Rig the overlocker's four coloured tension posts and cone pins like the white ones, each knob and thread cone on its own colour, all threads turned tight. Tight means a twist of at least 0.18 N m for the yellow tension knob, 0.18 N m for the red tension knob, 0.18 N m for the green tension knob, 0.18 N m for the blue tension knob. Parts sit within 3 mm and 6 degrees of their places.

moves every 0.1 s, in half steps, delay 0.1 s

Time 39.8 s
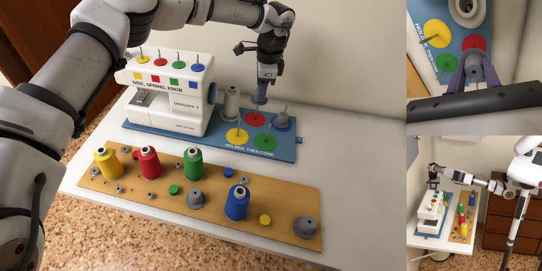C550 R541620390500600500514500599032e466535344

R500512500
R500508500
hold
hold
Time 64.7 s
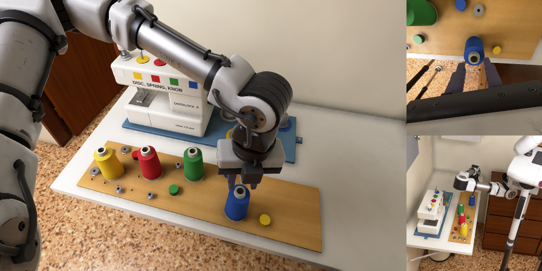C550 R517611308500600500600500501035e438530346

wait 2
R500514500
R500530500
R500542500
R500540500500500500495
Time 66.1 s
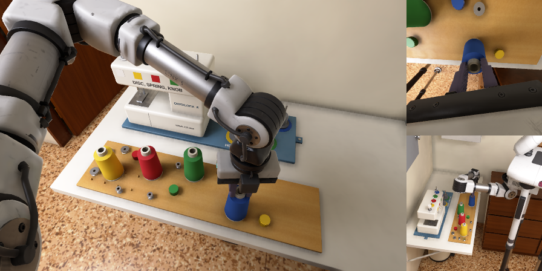C550 R517620307500600500600500501024e440535347

hold
R500482502
R503464508500500500495e495472492
R517444528e491470493
R532436551e497472492
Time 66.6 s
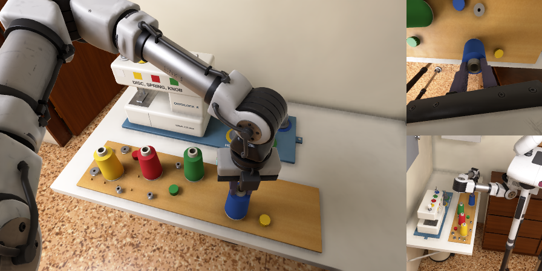C550 R517617308500600500600500501024e439533346

R544434572e500482496
R549436583e514480495
R552440589e518488498
R554444591e526492499
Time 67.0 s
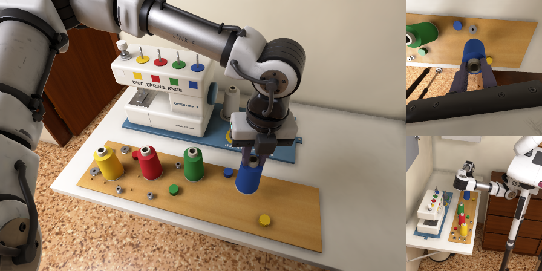C550 R525604321500600500600500501024e439529345

R556448591e534494498
R556452593e540492498
R556454595e546496497
R556458597e552498497
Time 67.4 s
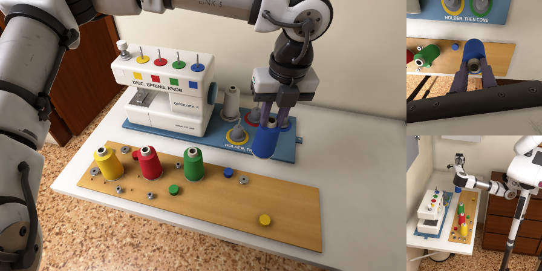C550 R537592342500600500600500501024e448527345

R559464598502498498500e562504495
R559468600e572508494
R559478600e582514491
R561488600e587518485
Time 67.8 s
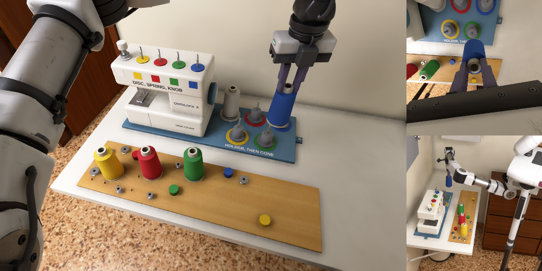C550 R549585362500600500600500502024e462529343

R561510598e596528480
R554532593502498500500e600540475
R539566568e576548480
R525586542
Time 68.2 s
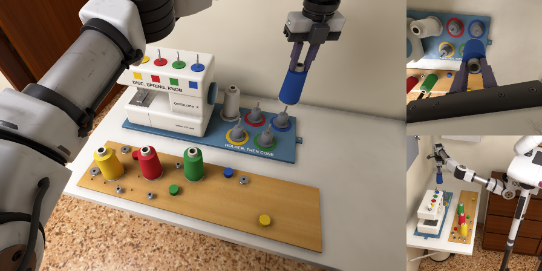C550 R559587379500600499600500503024e477533340

R510588519
R503572506
R500546500
R500526500
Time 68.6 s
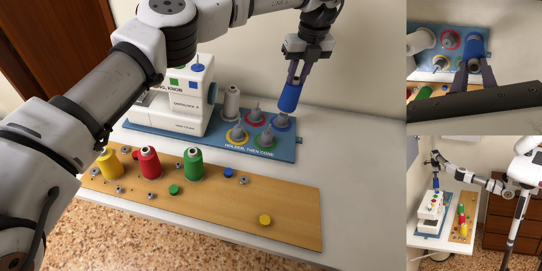C550 R561603384500600500600500503024e483543339

R500510500
hold
hold
hold
R500510500
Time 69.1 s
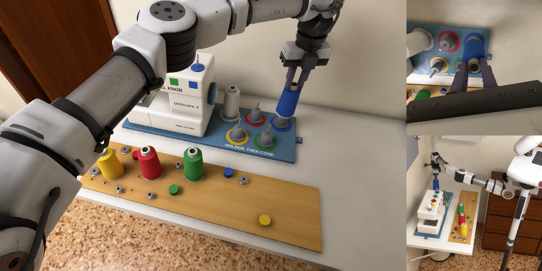C550 R561607384500600500600500503024e483545340

R500520500
R500524500
R500518500
R500514500
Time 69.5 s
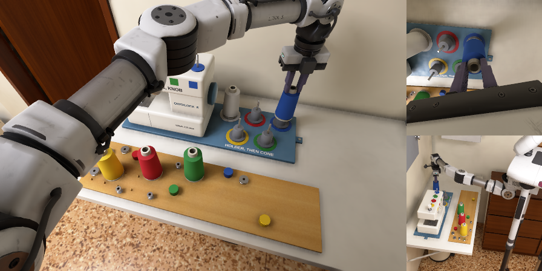C550 R561611384500600500600500503024e483546340

R500510500
R500506500
hold
hold
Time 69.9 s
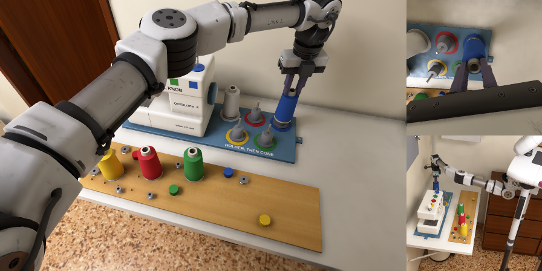C550 R561612384500600500600500503024e483548340

hold
R500516500
R500530500
R500532500
R500520502500500498510
R500510500
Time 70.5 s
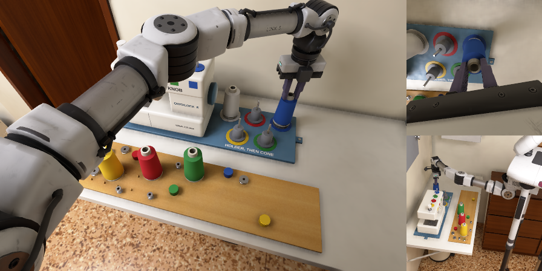C550 R561617384500600500600500503024e483550340

Re502494500
R500500500
hold
hold
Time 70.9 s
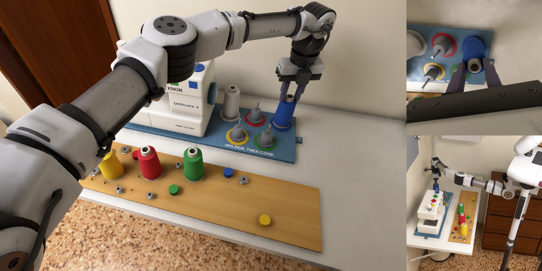C550 R561618384500600500600499503034e483550340

hold
hold
R498478500
R494454497
R477428488e463454514
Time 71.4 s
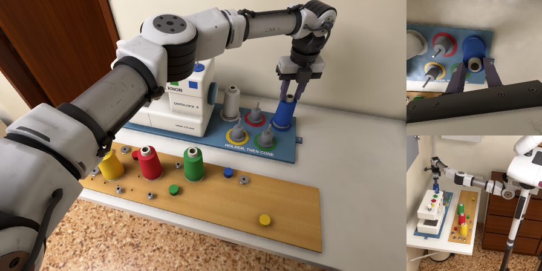C550 R561616384501600500600499503034e482550340

R454422479e436442523
R428428467500500502500
R409446459
R400464452
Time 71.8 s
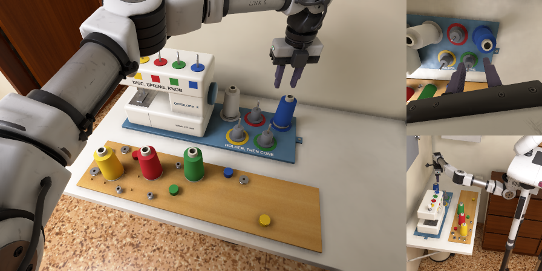C550 R551601380500600501600500503034e470540344

R396476451e380466511
R394484451e384468502
R392490451e385472494
R392496449e386480488
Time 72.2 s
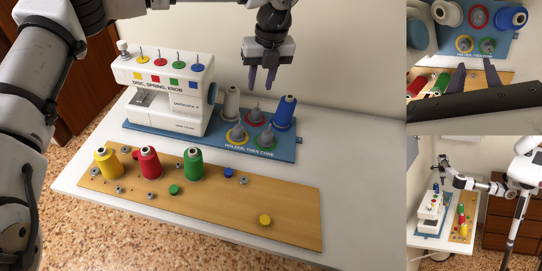C550 R528596369501600501600499503034e440531346

R394502449498500502500e389484481
R394504449e395488477
R394506451e396490471
R394510451e394492463
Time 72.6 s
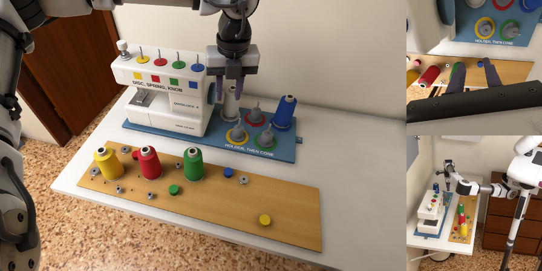C550 R509596360500600501600500503034e424529343

R394514451e397496457
R394516449e398500450
R394518451e400504444
R396522451e403506438
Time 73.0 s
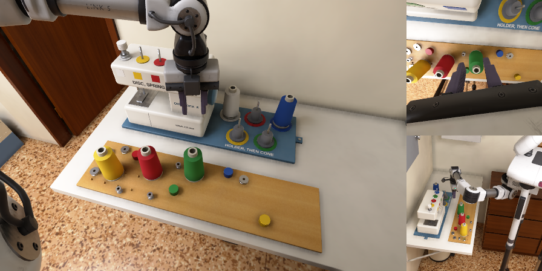C550 R488599350500600501600500503034e402528334

R398526452e406508431
R398530452e412510425
R405534456e420514424
R428538465e444518442
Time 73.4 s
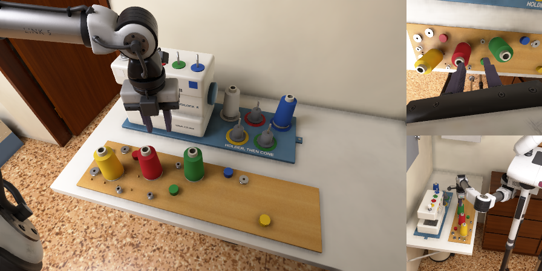C550 R468604340501600501600499503034e383529321

R453538477e464514462
R477530490498500502500e484512486
R492520497
R500510500
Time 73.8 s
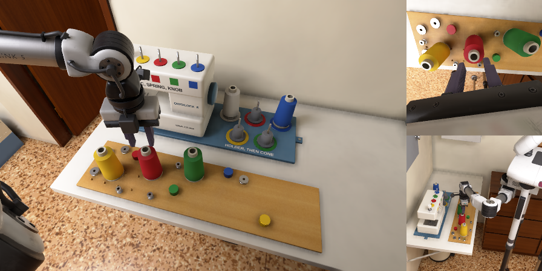C550 R459611336500600500600500503034e374532312

hold
hold
hold
R500514504
R499528508
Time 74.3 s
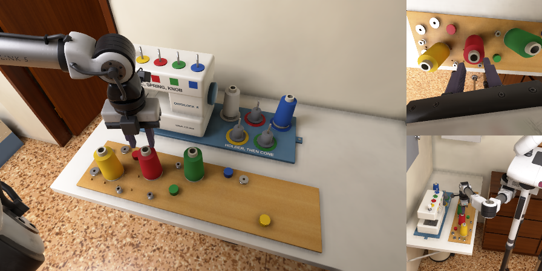C550 R459611336500600500600500503034e374533312

R501538506
R500538502500500500495
R500528500
R500514500
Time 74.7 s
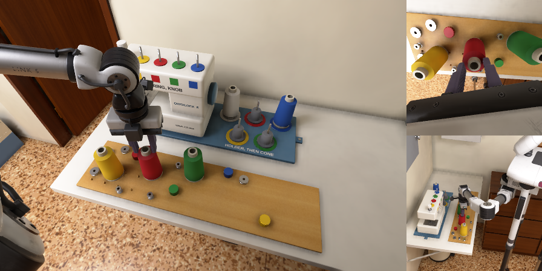C550 R459619337500600500600500503034e375537314

hold
R500500500
R500500500500500500495
hold
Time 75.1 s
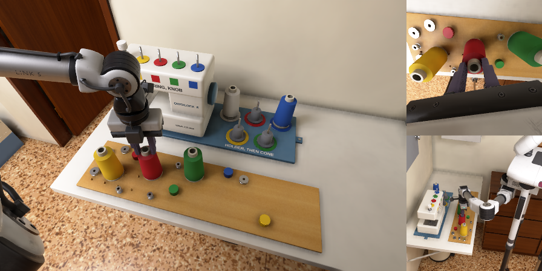C550 R459620337500600500600500503024e375538314

R500500500500500500495
hold
hold
R500476500
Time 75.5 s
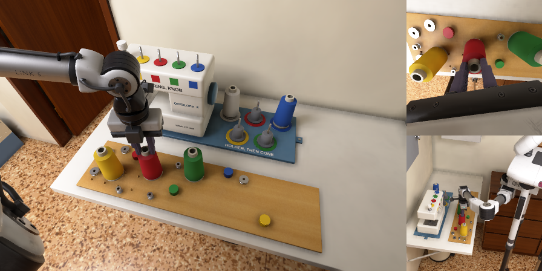C550 R459620337500600500600500503024e375538314

R502450500e499468490
R506420503e501452488
R511400507e507448489
R522388514e514448497
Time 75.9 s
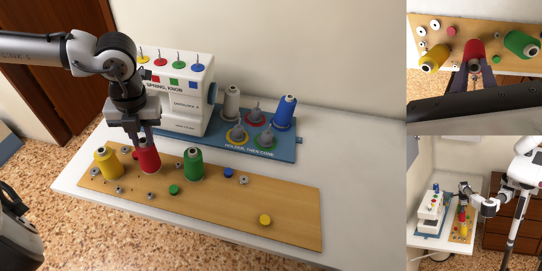C550 R460608338500600500600500503024e375533313

R530388519e525450507
R541392526e535460523
R550396531500502500500e540488540
R558404538e552492551
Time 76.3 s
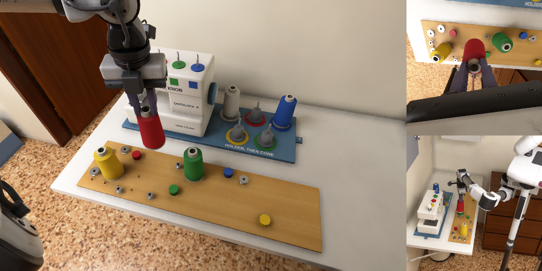C550 R468583343500600500600500503024e382523316

R567412543e564476550
R573420547e575462546
R580428550e581464544
R584438555e588488553
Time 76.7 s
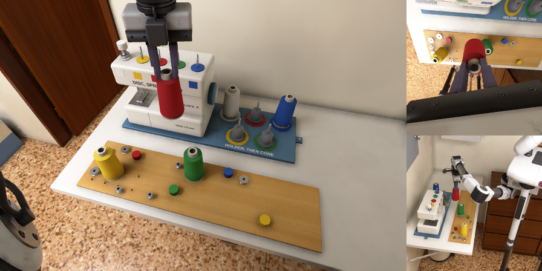C550 R480568351500600500600500502024e392519324

R589446559502502498500e593506559
R593458561
R595468562
R597480564
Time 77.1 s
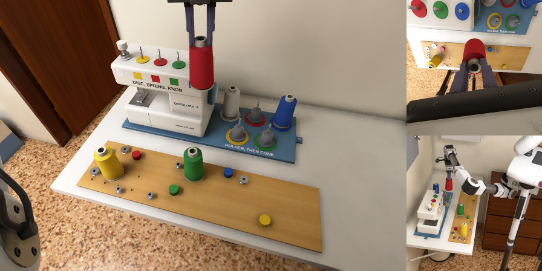C550 R498559363500600500600500502024e411517335

R599492564e612500528
R599510566e611508522
R597524564e609516519
R591542563e604530517
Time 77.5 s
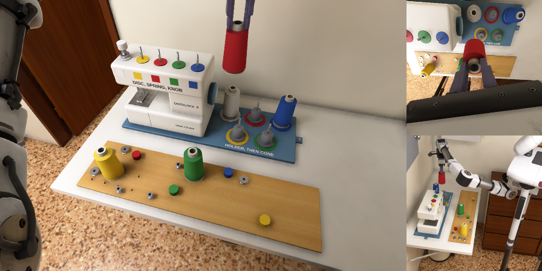C550 R518558375500600500600500502024e434518341

R584558557502502498500e596538514
R574576551e579546510
R561590544e567550509
R546604535e549554509
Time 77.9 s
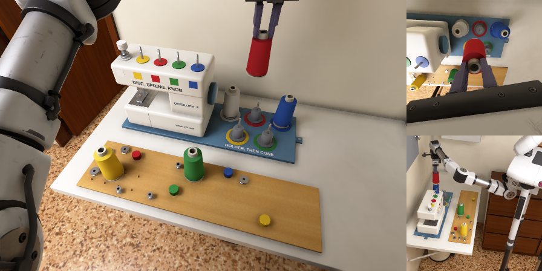C550 R534570386500600500600500501024e454525344

R533612527e533556509
R520616516e515558510
R509614509e501560510
R502596504e497548508
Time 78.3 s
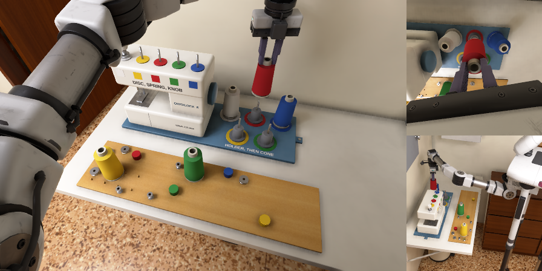C550 R540593390500600500600500501024e462536345

R500572502e496534504
R500544500
R500526498
R498510500
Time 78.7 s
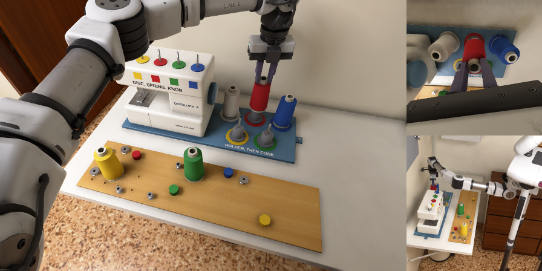C550 R541606390500600500600500500024e461544347

hold
hold
hold
R500508498
R500518498
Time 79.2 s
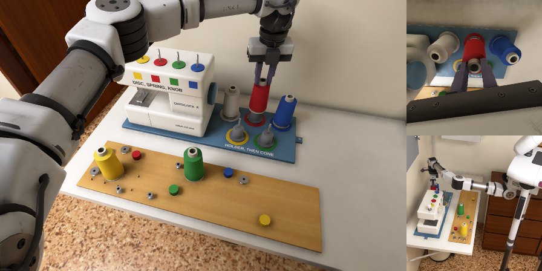C550 R540607390500600500600500501024e461544347

R498522498
R498518500
R500514500
R500510500
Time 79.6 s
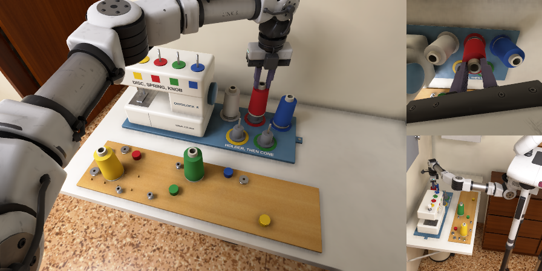C550 R540611390500600500600500500024e461547347

R500506500
R500502500
hold
hold
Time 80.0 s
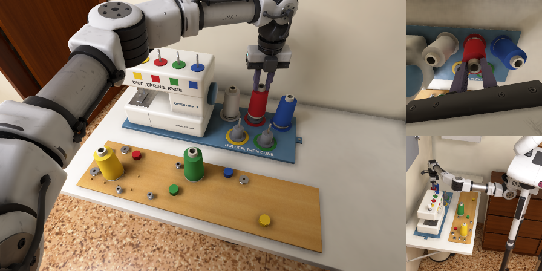C550 R540612390500600500600500500024e461547347

R500514500
R500530500
R500532500
R500522500500500500510
hold
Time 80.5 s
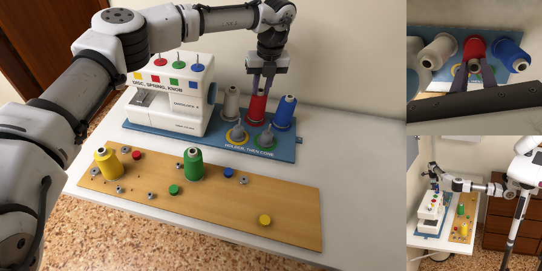C550 R540617390500600500600500500024e461550347

R500504500
hold
hold
hold
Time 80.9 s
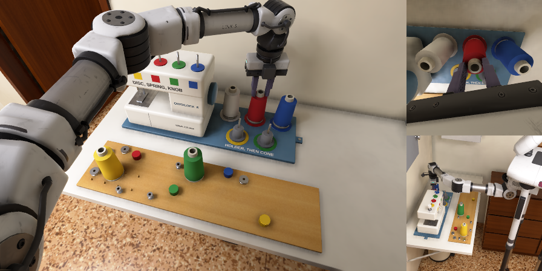C550 R540618390500600500600500500034e461551347

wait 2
R500478500e502480500
R498454496
R486426485
R471418469
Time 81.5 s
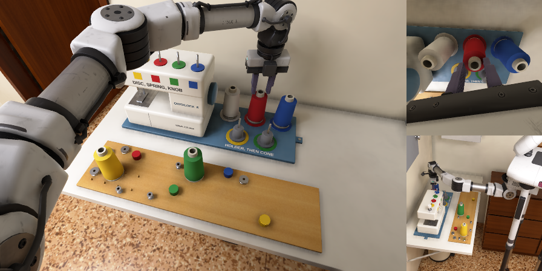C550 R540613390500600500600500500034e459546347

R450426449500502500500e426452504
R437446432e410458501
R425470421498502502500e401466496
R423486418e403478492
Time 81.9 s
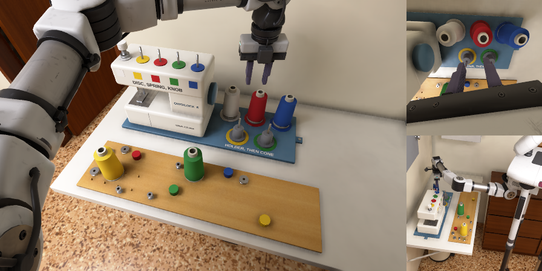C550 R532600381501600501600499500034e447539348

R421500414e404484488
R421508414498502500500e404490484
R421514416e412494481
R423520416e417500479
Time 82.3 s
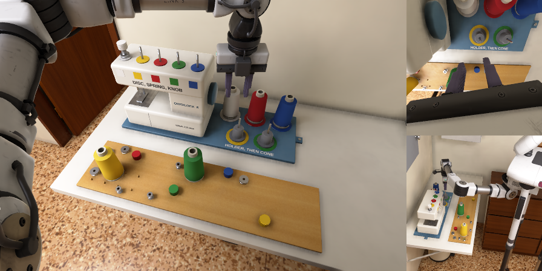C550 R516598364500600501600500499034e428535345

R423526416498502502500e421502476
R423530418e425506474
R425534421e429506471
R432536427e433508471
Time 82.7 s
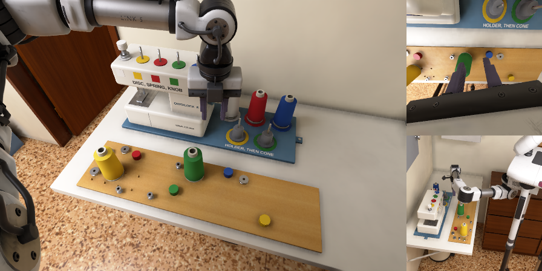C550 R501602348500600501600500497034e411535340

R450534445
R468528465498502500500
R486522483
R495518494
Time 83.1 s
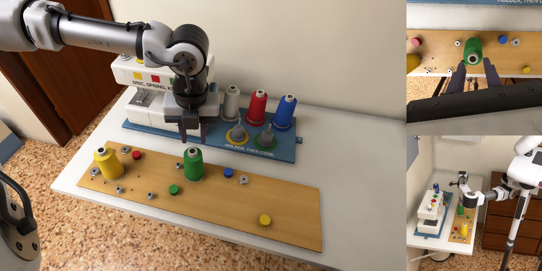C550 R490609336500600500600500497034e401537336

R500510500
hold
hold
R500514500
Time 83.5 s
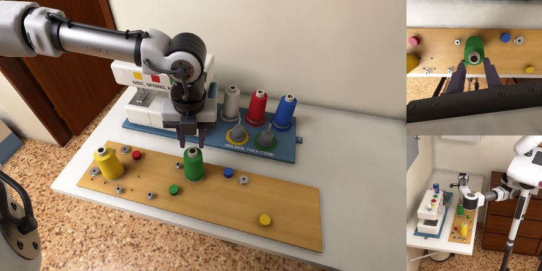C550 R490611335500600500600500496034e400538336

R500530500
R500542500
R500540502500500500495
R500528502
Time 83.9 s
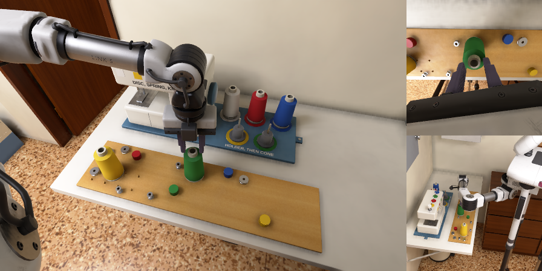C550 R490617335500600500600500496034e401541337

R500514500
hold
R500500500502500500495
hold
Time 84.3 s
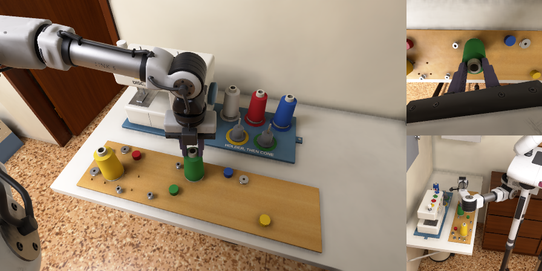C550 R490620335500600500600500496024e401543337

R500500500500500500495
hold
hold
hold
R502482500e504486500
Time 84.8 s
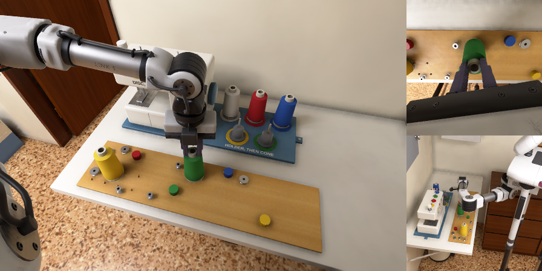C550 R490620336500600500600500496023e401543337

R508462503e506474499
R528442515e525468507
R551434527e546470517
R572430537
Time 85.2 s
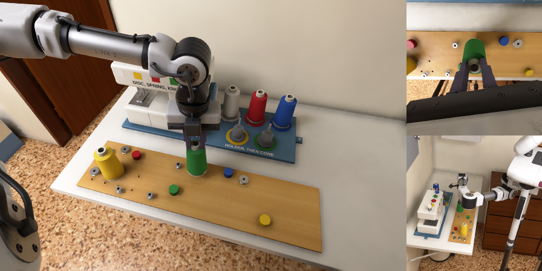C550 R495610338500600500600500497023e405538338

R583436542
R589442545
R592446549e589480523
R594450548e590480519
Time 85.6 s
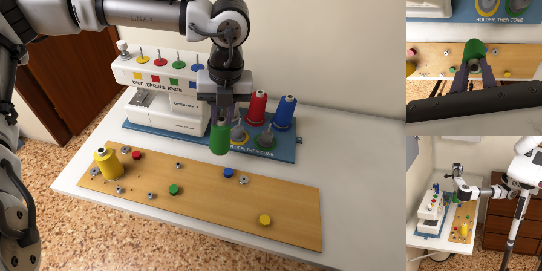C550 R510599346500600499600500497023e417535343

R596456548e594484514
R598464550e596490510
R598472552
R596488550502500498500
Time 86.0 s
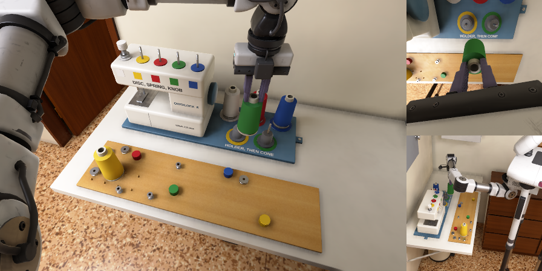C550 R529591356499600499600501497023e437532346

R587508545
R562540534e566526501
R534566521e536532502
R513572509e513534505
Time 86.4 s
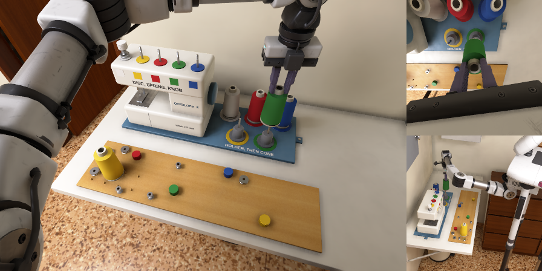C550 R544595364500600500600500496023e455535346

R502562504e500528504
R500540500
R500526500
hold
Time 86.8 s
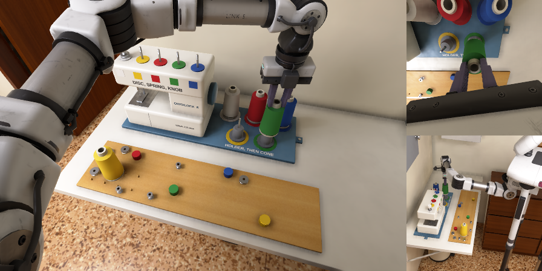C550 R545606364500600500600500497023e456540347

hold
hold
R498508498
R498518498
R498524498
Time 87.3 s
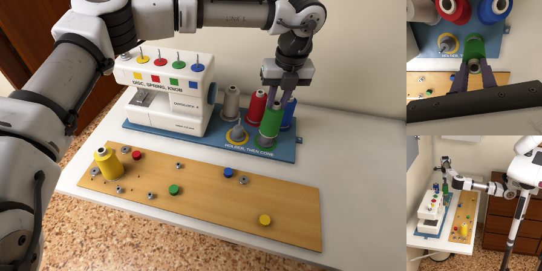C550 R545607364500600500600500496023e457541347

R500518500
R500514500
R500510500
R500506500
